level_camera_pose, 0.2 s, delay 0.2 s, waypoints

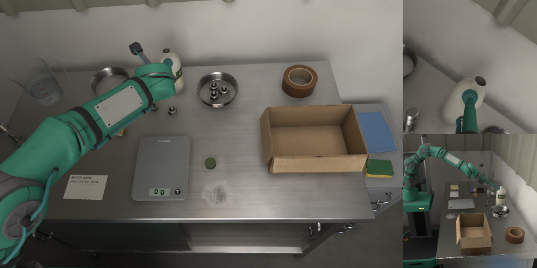R -167 682 707, -6 58 81, 72 -54 44, 40. Camera 829, -7 85 53, 100 8 0
R458670427494558581572446544040

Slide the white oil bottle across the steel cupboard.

R458671428495558581573446543000
